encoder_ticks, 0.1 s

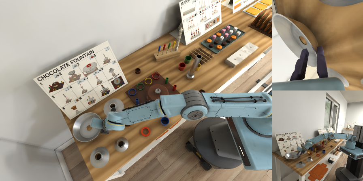R joints 5 79 16 34 -42 38 -77, 895 -20 807, 60 -8 -80, -79 10 -61, 22. Torso joints 489. Camera 659 189 1555, 4 -50 -87, -100 4 -7
2100,2944,2235,2435,1575,2483,1167,22,489

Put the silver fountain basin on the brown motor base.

2099,2947,2235,2431,1576,2477,1169,22,490
